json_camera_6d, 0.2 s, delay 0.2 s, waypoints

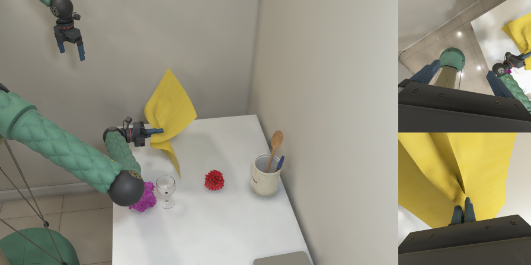R -171 -2 1805, 97 -10 22, 7 -75 -66, 4. L -547 -340 1746, 0 76 65, 84 35 -41, 110. Camera 1446, 1 -74 -67
{"right": {"position": [-0.171, -0.002, 1.805], "rotation": [-0.228, -0.656, 0.720, 0.070, -0.748, -0.660], "gripper": 0.004}, "left": {"position": [-0.547, -0.340, 1.746], "rotation": [0.535, -0.544, 0.646, 0.845, 0.348, -0.406], "gripper": 0.110}}

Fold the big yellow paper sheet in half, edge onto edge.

{"right": {"position": [-0.210, 0.036, 1.829], "rotation": [-0.220, -0.662, 0.716, -0.094, -0.717, -0.691], "gripper": 0.007}, "left": {"position": [-0.466, -0.271, 1.765], "rotation": [0.337, -0.542, 0.770, 0.941, 0.177, -0.287], "gripper": 0.110}}
